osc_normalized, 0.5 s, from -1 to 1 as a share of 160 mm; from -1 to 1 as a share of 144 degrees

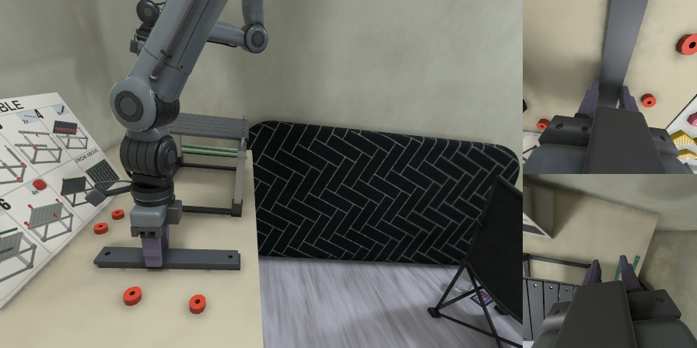R 373 -312 302, 20 -10 -98, -1 -100 10, 36. L 382 286 27, 0 0 -100, 36 93 0, 39. Base. Camera 393 688 381, -44 -80 -40, -89 44 12

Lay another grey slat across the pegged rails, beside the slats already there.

[0.000, 0.000, 0.000, 0.000, 0.000, 0.000, 0.23, -0.018, -0.031, 0.123, 0.000, 0.000, 0.000, 0.38, 0.000, 0.000, 0.000]
